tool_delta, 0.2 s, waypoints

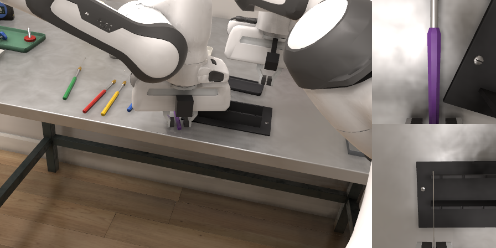R 213 428 839, -4 99 -15, -98 0 22, 3. L 26 502 761, 0 100 0, 99 0 14, 22. Camera 516, 5 56 83, 100 -8 0

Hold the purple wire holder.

R500499500500500500503 L500500500500500500478
